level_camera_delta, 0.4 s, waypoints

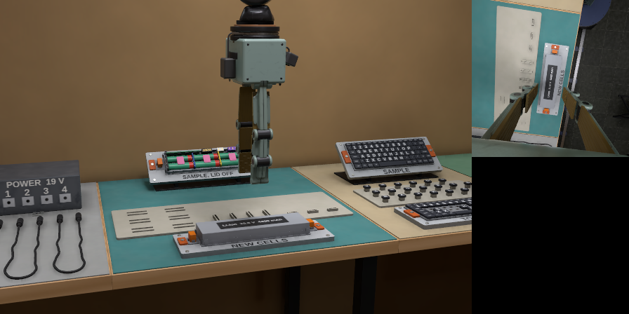R 32 270 1027, -1 100 0, 28 0 -96, 69. Base. Camera 421, 0 24 97, 100 0 0

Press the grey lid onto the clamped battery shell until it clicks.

R500481500500500499500 B500500500
